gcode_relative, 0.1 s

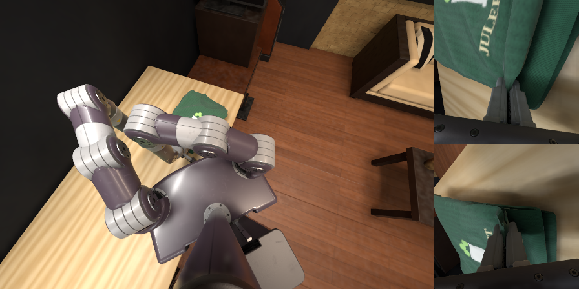R 321 -28 63, 34 -53 -78, -40 67 -63, 8. L 502 82 62, 33 -54 -78, -40 66 -63, 8. Base. Camera -7 -23 836, 32 -15 -94, -42 -91 0

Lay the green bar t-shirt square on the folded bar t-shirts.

T1 G91 G1 X0.2 Y1.0 Z0.0 A-0.2 B0.3 C0.1 S4.1
T2 G91 G1 X-0.8 Y0.2 Z-0.8 A0.0 B0.0 C0.0 S3.7
